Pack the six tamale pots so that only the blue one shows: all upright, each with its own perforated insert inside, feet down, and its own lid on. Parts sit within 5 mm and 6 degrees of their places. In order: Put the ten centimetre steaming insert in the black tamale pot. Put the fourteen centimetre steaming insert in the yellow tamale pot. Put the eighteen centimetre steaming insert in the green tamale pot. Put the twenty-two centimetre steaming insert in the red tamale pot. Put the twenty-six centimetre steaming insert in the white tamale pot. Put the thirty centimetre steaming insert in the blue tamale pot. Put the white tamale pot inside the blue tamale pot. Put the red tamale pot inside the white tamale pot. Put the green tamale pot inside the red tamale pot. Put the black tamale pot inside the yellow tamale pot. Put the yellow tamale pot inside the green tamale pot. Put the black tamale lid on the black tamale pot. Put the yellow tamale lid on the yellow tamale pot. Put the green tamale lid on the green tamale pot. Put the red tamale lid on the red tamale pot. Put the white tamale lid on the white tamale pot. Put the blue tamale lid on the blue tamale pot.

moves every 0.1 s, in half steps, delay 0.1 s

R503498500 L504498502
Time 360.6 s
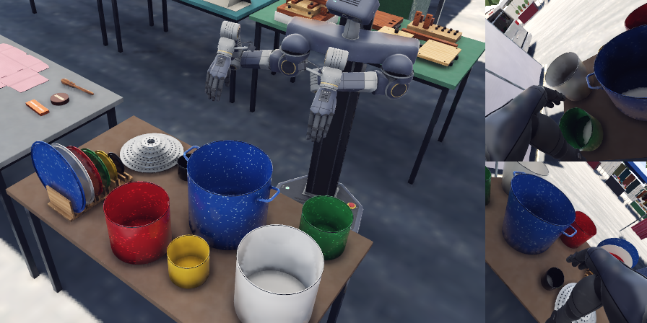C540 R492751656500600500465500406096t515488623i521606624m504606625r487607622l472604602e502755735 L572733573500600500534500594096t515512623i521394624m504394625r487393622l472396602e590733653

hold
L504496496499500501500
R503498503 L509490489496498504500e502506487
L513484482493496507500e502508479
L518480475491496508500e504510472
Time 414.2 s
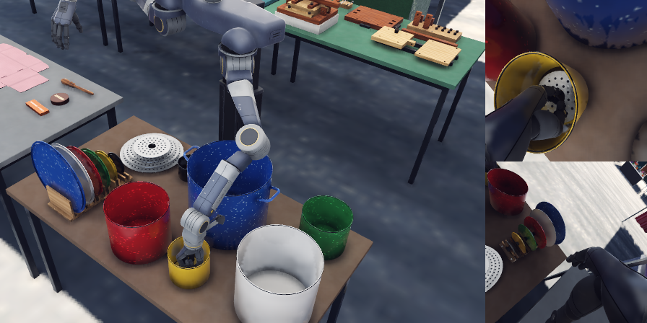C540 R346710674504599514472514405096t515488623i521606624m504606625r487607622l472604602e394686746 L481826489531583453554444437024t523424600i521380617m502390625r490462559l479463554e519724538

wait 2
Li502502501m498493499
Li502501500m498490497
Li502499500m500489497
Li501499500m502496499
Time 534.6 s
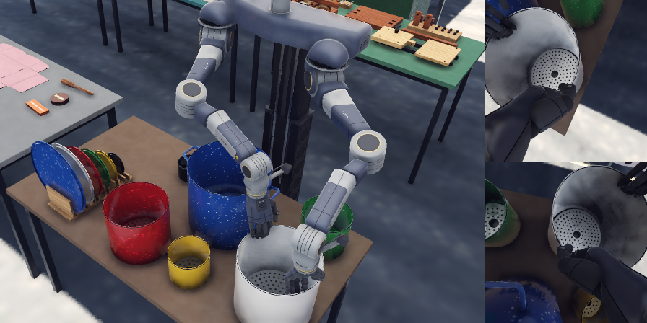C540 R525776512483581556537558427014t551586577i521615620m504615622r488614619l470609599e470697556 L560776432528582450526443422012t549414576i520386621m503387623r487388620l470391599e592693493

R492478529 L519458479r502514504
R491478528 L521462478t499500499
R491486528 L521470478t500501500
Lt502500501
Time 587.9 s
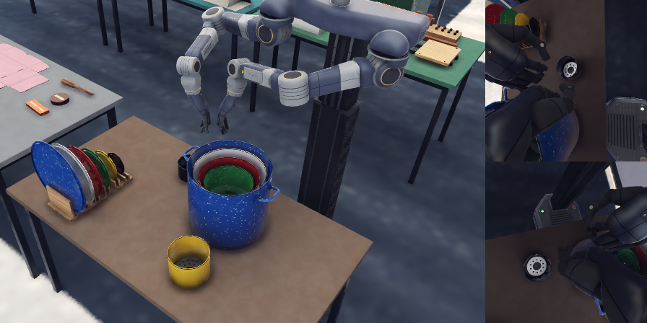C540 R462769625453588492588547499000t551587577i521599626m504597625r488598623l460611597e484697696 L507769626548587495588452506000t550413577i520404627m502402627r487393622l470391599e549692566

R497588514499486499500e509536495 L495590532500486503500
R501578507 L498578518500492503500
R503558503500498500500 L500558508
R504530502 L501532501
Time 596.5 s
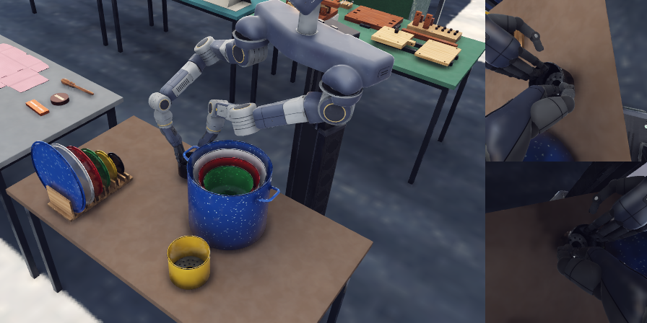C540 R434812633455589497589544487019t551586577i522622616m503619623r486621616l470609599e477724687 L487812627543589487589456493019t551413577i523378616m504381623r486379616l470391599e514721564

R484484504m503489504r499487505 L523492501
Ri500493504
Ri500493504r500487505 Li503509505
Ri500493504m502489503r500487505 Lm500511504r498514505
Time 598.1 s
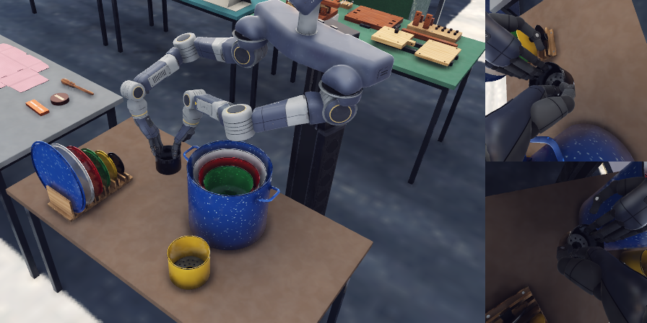C540 R415787610457590502588542480019t551586577i521621617m504619623r486620616l470609599e456714671 L466786600543589484588455484019t551414577i524378616m504380623r486379616l470391599e508707539

R442472426503514509500 L475480397497510494500m500513504e510490444
R449474425501516510500r499488505 L482484393499510493500m501512503r496514506e513496444
R454476425501516510500m502486504r499488505 L490484389499510493500m501511503r497514506e519494438
R464478424503516509500 L498486387497510494500m502510503r498514506
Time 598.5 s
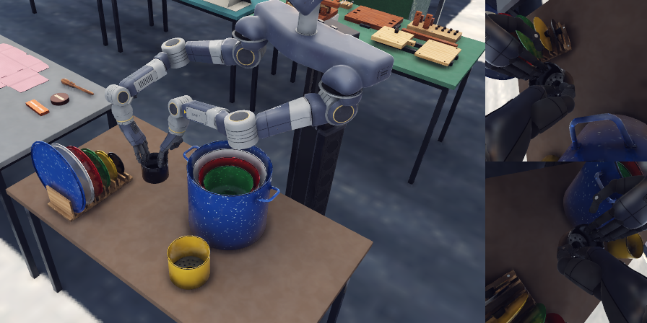C540 R406782592458590505586542473019t551586577i522621617m505620623r486621616l470609599e447711654 L456781578542589481586455478019t551413577i523378616m503380623r485379616l470391599e511705526

R473482421503516509500m501486504r499487506 L504490384496510493500m502511503
R483484420503516509500r498487506e486486420 L512492382496510493500r499513506
R491486420503516509500m500486504e491484423 L522494380497510494500r499513506
R503488424504516510500r497486506 L534496381497510494500
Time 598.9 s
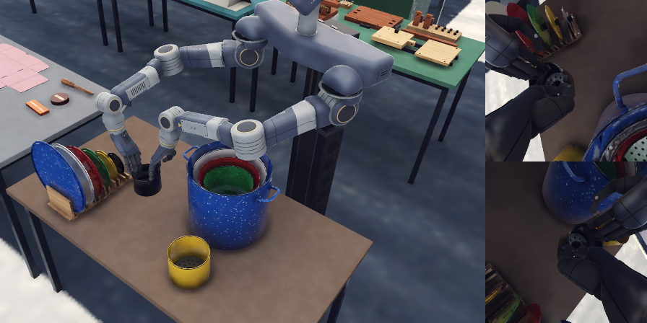C540 R404779573459591509584542465019t551586577i522621617m505620623r487621616l470609599e443710637 L453778555540589478584455470019t551413577i524378616m504380623r486379616l470391599e516704512

R514492424504516510500m499486504 L542498381496510493500m500511503e546496435
R524496426503516509500r497486506 L552502383496510493500r497513505e552492435
R529496429503518509500 L559504385496510493500m499511503
R538498432503518509500m501486504 L567506388497510494500m499512503r496513505
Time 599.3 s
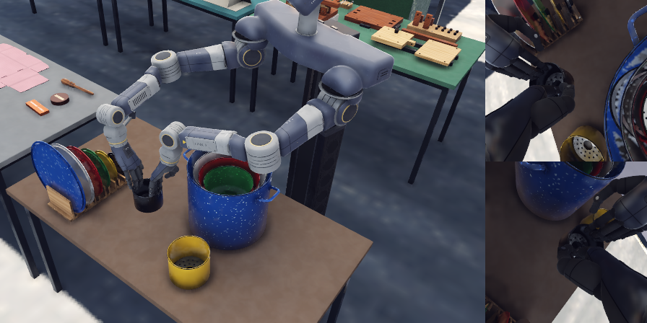C540 R411777554459590513581542459019t551586577i521621617m503620623r486621616l470609599e444709622 L458777531538589474581455463019t551413577i524378616m505381623r487379617l470391599e526702498

R546502435504516507500e512496442 L576508391497510494500m499512503r496514506e573502440
R552506438504516507500i500492504m502486504r499487506e513496444 L584510394496510493500e575498446
R557508441504516507500m503486504e516500447 L587512397496508493500m500513503e579502453
R561512445504514507500e519504450 L591516401496508493500e583506458
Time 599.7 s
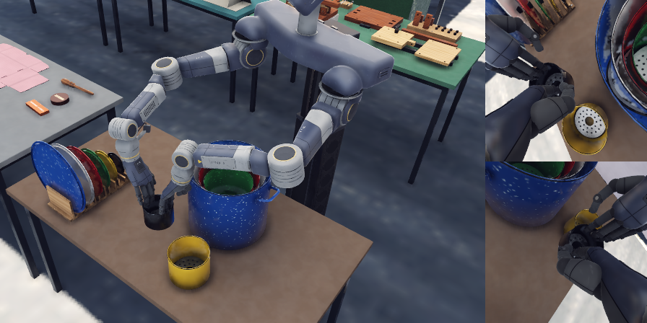C540 R424778537460590516577543452019t551586577i521621617m503620623r486621616l470609599e446709610 L469777511535589471578456456019t551413577i524378616m503381623r486380617l470391599e542703485

R563516450504514507500e521504450 L594520404496508493500r498513505e583504463
R561522457504514507500e523506451 L593524413496506493500m501513504
R555526465504512507500r499487506 L587528424495504491500m501512504r499513505
R538532479504510507500 L571534439493502493500
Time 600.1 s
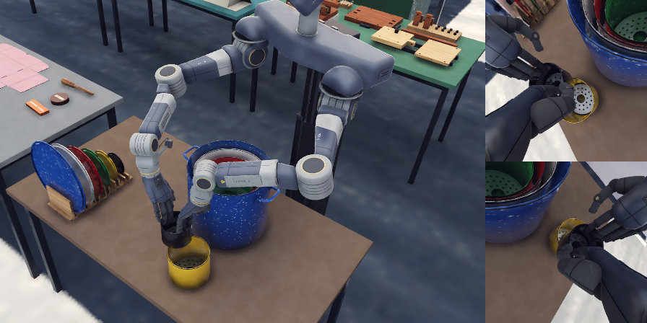C540 R442781523461590519573543447019t551586577i521621617m504620623r486621616l470609599e451710599 L485781493532590470574456450018t551413577i524379617m504382623r486380617l470391599e560704477

R517538492503510506500m501486504 L554540452495502494500m501512504
R498556504 L536556469
R484572512 L523572478m501512503e494532508
R477584516r498487505 L518584484m500512503e487536512
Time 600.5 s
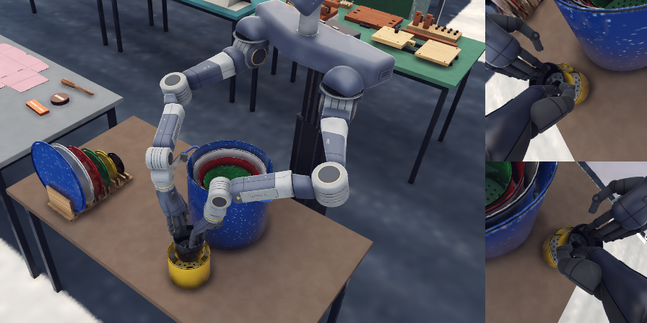C540 R452789517462590520571543444019t551586577i521621617m504620623r486621616l470609599e455715593 L494789486532590468573456448019t551414577i524379617m504381624r487380617l470391599e568709476

R475586518m500486504 L518586484m500511503e484540515
R475572518 L519574485m499511503r497513505
R478552518r498486506 L519554485m499510502
R478530518 L520530484
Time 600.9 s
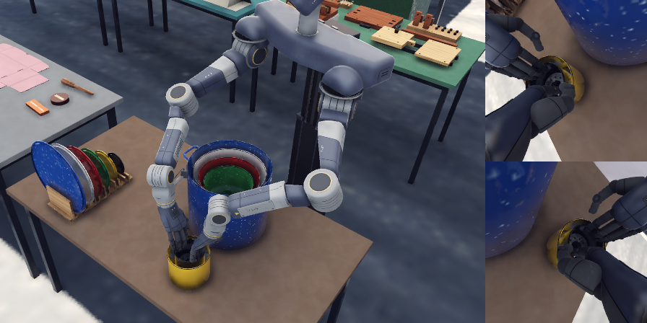C540 R452806517462590521571542444019t551586577i521621617m504620623r486621616l470609599e461723590 L493806486532589469573456448018t551413577i524379617m504381623r486380617l470391599e565717479

Rm501486504 L519512485r497514505
hold
Rm502486504 Lm500511503
R475502518 Lm500511504
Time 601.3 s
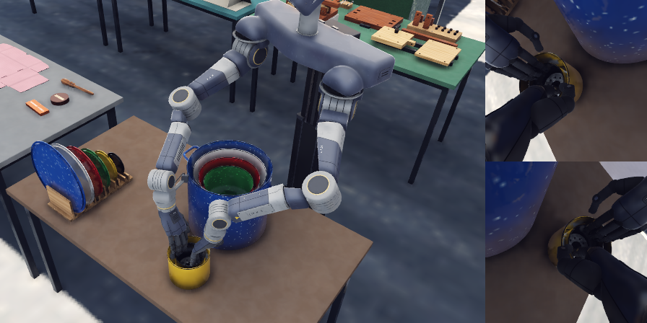C540 R452810517462590520571542444019t551586577i521621617m504620623r486621616l470609599e462724589 L494810486532589468573456448018t551413577i524379617m504381623r486380617l470391599e565720480

R474506519505504506500 L515506484495498491500m501510504
R470512520507504504500m502486504 L512510486r498513505
R471514519 L512512486496496493500
R474514519 L516514485496496493500m501511503
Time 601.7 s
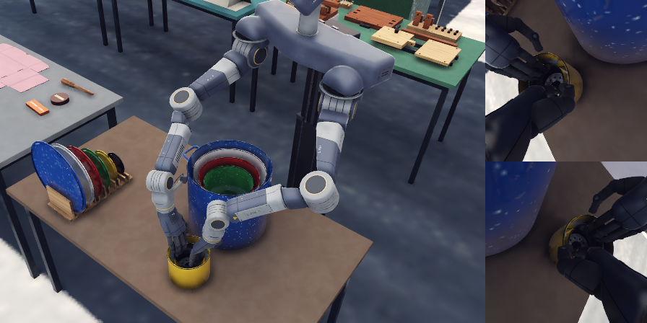C540 R451811517463590521572542445019t551586577i521621617m504620623r486621616l470609599e463725588 L493811486533589469572455447019t551413577i524379617m504381624r486380617l470391599e563720481

R477514519 L518514484
R478514518 L518514484
hold
Rr499487506 Lm500510502
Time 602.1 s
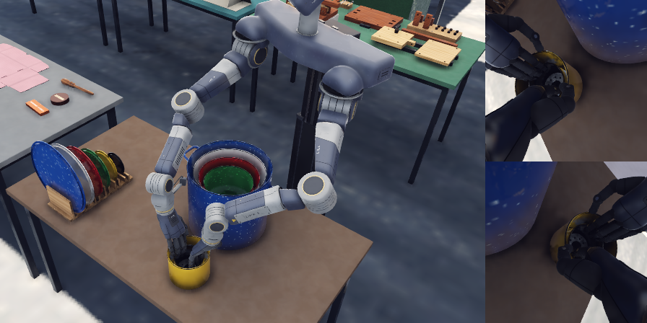C540 R451813517463590521572542445019t551586577i521621617m504620623r486621616l470609599e465726587 L493813486533589469572455448018t551413577i524379617m504381623r486380617l470391599e562722481

R477504519505504506500 Lm500509502
hold
Lm500510503
Rm501486504 Lr498513505
hold
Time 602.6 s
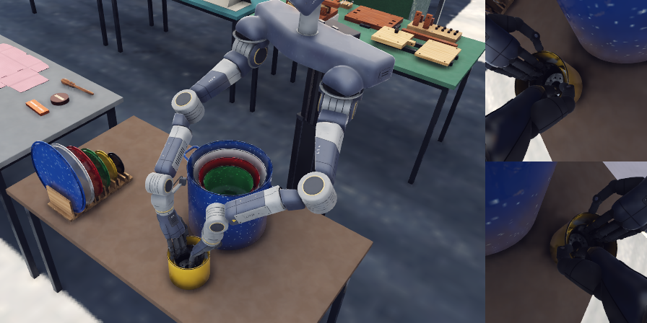C540 R451813517463591521572542445019t551586577i521621617m504619623r486621616l470609599e465726587 L493813486533589469572455448018t551414577i524379617m504381623r486380617l470391599e562722482

Lm500511503
R480502516505504506500t501499500m500498500r500499501l502501499 L515502486t501501500m500501500r500501501l503499500
R499500501503502503500i500495503m500499500 L503500497497498497500i502505503
R520494487501500501500r500498501l502502499 L490496510500500500500l502499499
R523478487500500500500m500498501l502502499 L490480512i501505503r499501500e487488498
R511460495t499500500e484478501 L496460507e495476491
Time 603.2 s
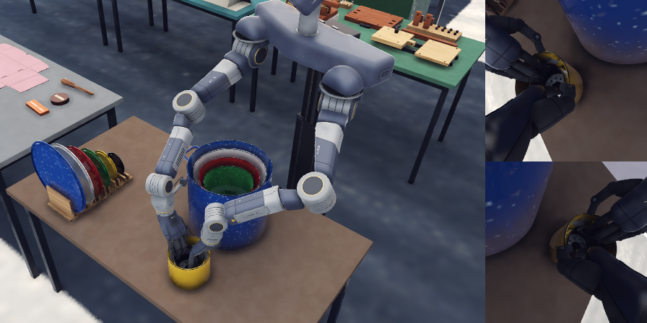C540 R452813516463591521572542445018t552585577i521617619m504619623r486621617l470608599e467726586 L492813487533589470572455448018t552414577i525382619m504382623r486381617l470392600e561722482

R501444501l503500500e473468509 L500444503e505470490
R503436503l502502499 L500436503e505468487
R501444504l502502499 L500444503e505472490
R501458504t499501500 L501460501e502480493
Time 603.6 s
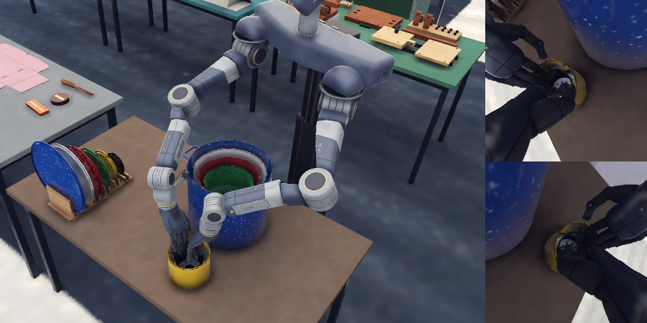C540 R454802514463591521572542445017t551585577i521616620m504618623r486620617l470609599e461720588 L491802488533589469572455448016t552414577i526384620m504382623r486381617l470392599e562716479

R501478501 L501478501
hold
Lt499500499
hold
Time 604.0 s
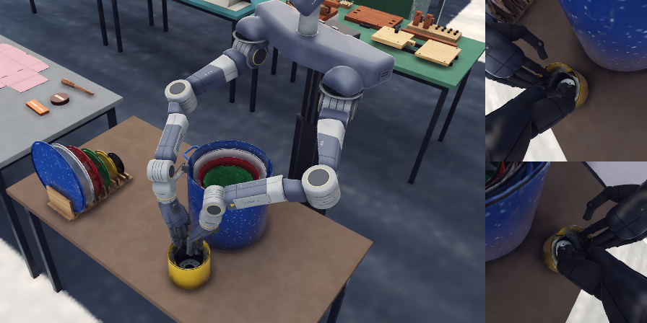C540 R454797514463591521572542445016t550586577i521616620m504618623r486620617l470610598e459718589 L491797488533589469572455448016t552414577i526384620m504382623r486380617l470392599e563713478

Lt499499499
Rl502501500
R501500504 L501500504
R500500506t501500500l502501500 L500500506
Rl503500500
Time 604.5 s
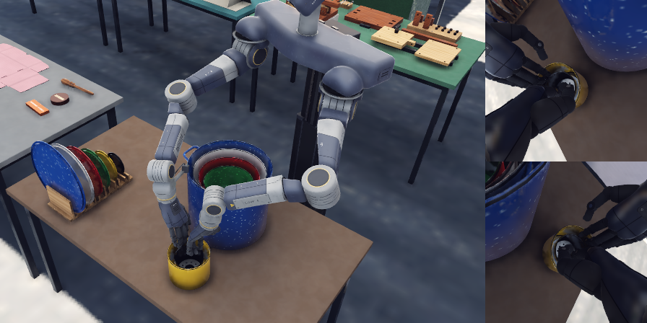C540 R454797515463591521572542445016t550586577i521616620m504618623r486620617l470610598e459718589 L491797488534589469572455448015t550414576i526384620m504382623r486380617l470392599e563713478

R501498504 Lt501500500
Rl502501500 Lt501500500
Rl503500500 Lt500499500
Lt501501502i500501500
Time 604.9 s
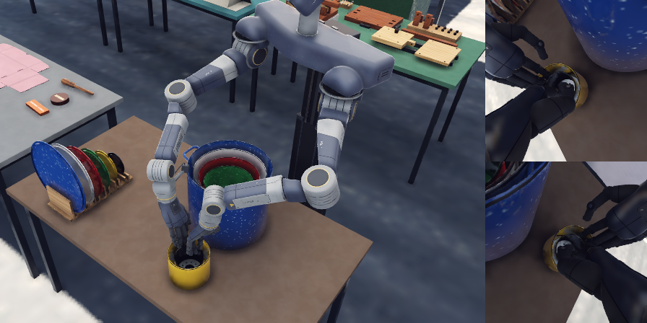C540 R454797515463591521572542445016t551586577i521616620m504618623r486620617l470610598e459718589 L491797488534589469572455448015t551413576i526384620m504382623r486380617l470392599e563713478

Rt501499500 Lt511515517i499503502m500502501r500509503l502500500
Rl503500500 Lt509546539i499506503m501506502r500538503l503519508
Lt479580546i499508504m502509502r503573478l506553502
Lt455581529i499507503m502509501r504566451l508566476
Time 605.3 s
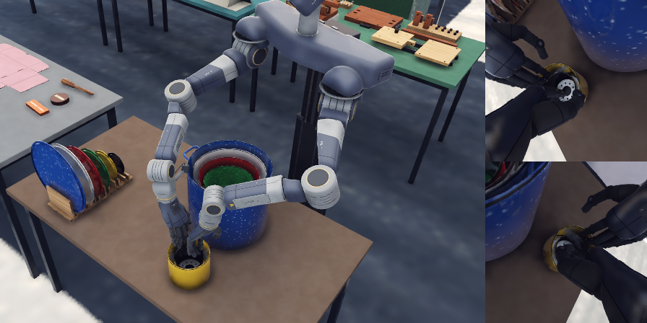C540 R454797515463591521572542445016t552585577i521616620m504618623r486620617l470610598e459718589 L491797488534589469572455448038t563441605i525389622m505386624r486408621l472404606e563713478

Lt460550510r504536452l506545453
Lt481526496l507515463
Lt492511497l503498483
Rt499500500 Lt494506498r500499495l501499494
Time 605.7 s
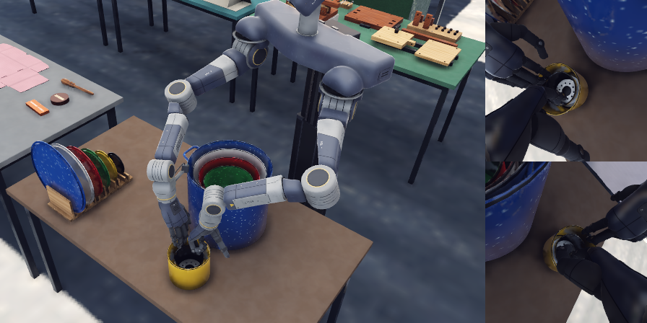C540 R454797515463591521572542445017t552585577i521616620m504618623r486620617l470610598e459718589 L491797488534589469572455448096t521508624i524394624m506393625r490461570l478462564e563713478

Lt495503499i499499500m499498500
Lt498503499
hold
Lt500503499i499499500m499498500
Rt499501500 Lt500503499
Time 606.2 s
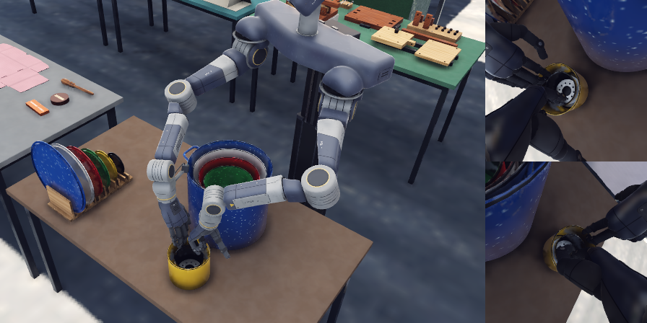C540 R454797515463591521572542445017t551585577i521616620m504618623r486620617l470610598e459718589 L491797488534589469572455448096t515514622i523395624m505392625r490460566l479461560e563713478

Lm499498500
Lt499503499i499498500m499498500
Lt499503499
Lt499503499i499498500m500498500
Li500499500
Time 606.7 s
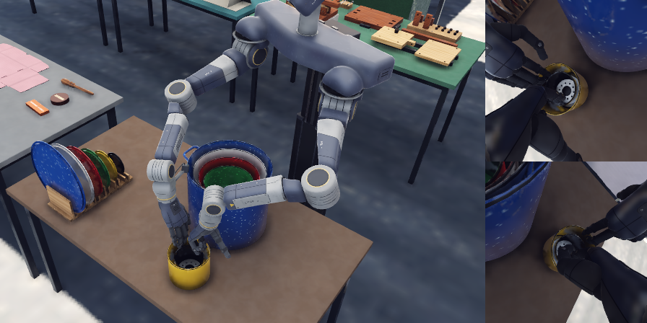C540 R454797515463591521572542445016t550586577i521616620m504618623r486620617l470610598e459718589 L491797488534589469572455448096t514519620i521393624m504389625r490460566l479461560e563713478

Lt500502499
Rt501500500 Lt500501500i500499500
Lt500502499i500498499
R500492508499502501500l500499501 L500498503t500504498i500497499
R497478520497504500500 L497500503499502501500m500499499
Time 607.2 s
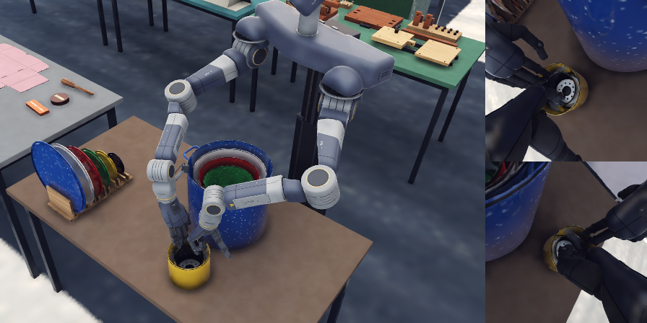C540 R454797515463591521572542445015t550587577i521616620m504618623r486620617l470610598e459718589 L491797488534589469572455448096t514521620i521391623m504387625r490460566l479461560e563713478

R492462532499510499500 L496500504496504501500
R487448548497516497500 L494500505496504501500i500498499
R482440560494520497500 L493500507496506501500
R481434570494522497500e458472583 L493502507494506500500
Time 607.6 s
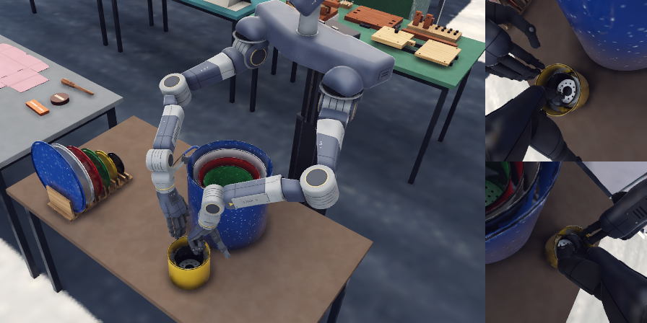C540 R452790521466591522568540439016t551586577i521616620m504618623r486620617l470609599e453716598 L490797488532589467571454447096t514525618i522390622m504387624r490460566l479461560e562713478

R479428574494524497500 L491502508494506500500
R479428577494526497500 L490504507493508501500
R480430576496526496500 L490506507493510501500
R479432577496526496500e487472586 L490506507493510501500
